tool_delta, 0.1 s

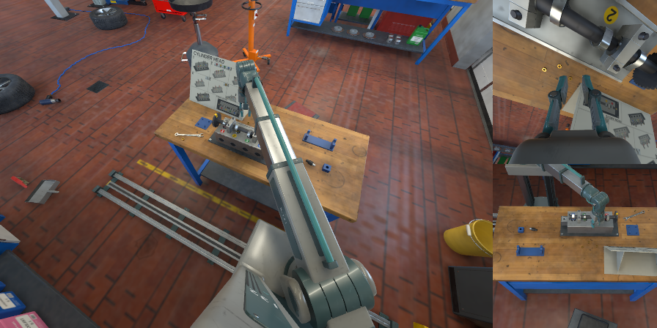R -3 619 671, 0 100 -1, -100 0 -4, 26. Base. Head 27 60. Camera 777, 0 87 50, 100 0 0

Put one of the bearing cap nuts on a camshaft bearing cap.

R477461539500500475500 B500500500 E500500
